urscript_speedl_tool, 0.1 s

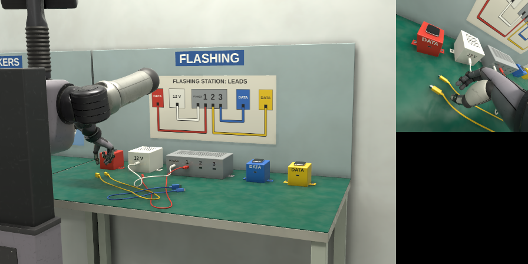R -377 383 1792, -20 97 16, 85 8 52, 19, tips 12 24 105, 20 55 105, 5 55 105, -8 34 55. Base. Camera 452, 0 15 99, 100 2 0

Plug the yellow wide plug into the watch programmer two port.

speedl(in_tool([0.014, -0.003, 0.010, -0.06, -0.02, -0.07]), a=5)
rq_move(196)
set_thumb([0.000, 0.000, 0.000])
set_index([0.000, 0.000, 0.000])
set_middle([0.000, 0.000, 0.000])
set_ring([0.000, 0.000, 0.000])
set_base([0.000, 0.000, 0.00])
